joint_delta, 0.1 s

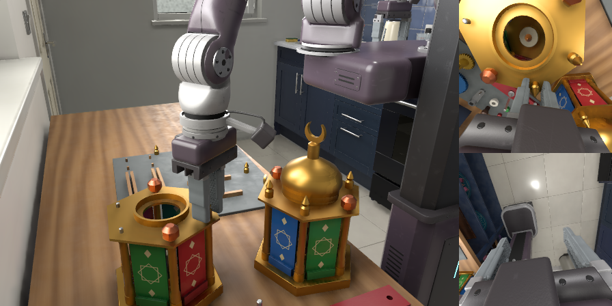R joints 13 3 19 125 0 33 -13, 329 -248 329, 0 0 -100, 0 -100 0, 94. L joints 119 25 54 72 -1 29 -85, -134 532 165, -1 0 -100, 55 -83 -1, 23. Torso joints 863. Base. Camera -602 691 464, 85 -36 -39, -39 -92 0

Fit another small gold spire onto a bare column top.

R500500500500500499500500 L499502499499500502501506 B500500500
